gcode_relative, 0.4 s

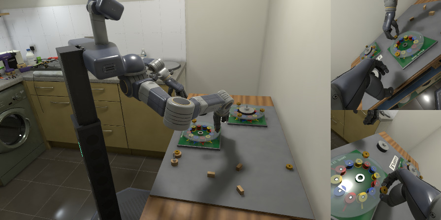R 448 -325 77, 0 0 -100, 65 76 0, 18, tips 15 29 124, 23 62 126, 6 62 125, -10 43 56, -22 42 51. L 388 -47 136, 0 0 -100, -64 77 0, 44, tips 15 -17 124, 24 -76 125, 7 -77 125, -10 -40 66, -22 -39 59. Base. Camera -250 -1078 707, 42 78 -45, 86 -50 -6

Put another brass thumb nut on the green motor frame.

T1 G91 G1 X-0.5 Y0.0 Z-0.9 A-0.2 B0.1 C-23.3 S2.9
T1 M100 (thumb) -0.5 -3.5 0.6
T1 M100 (index) 0.0 1.0 -0.2
T1 M100 (middle) -0.3 0.2 0.3
T2 G91 G1 X0.4 Y0.3 Z-0.1 A0.0 B0.0 C0.0 S43.8
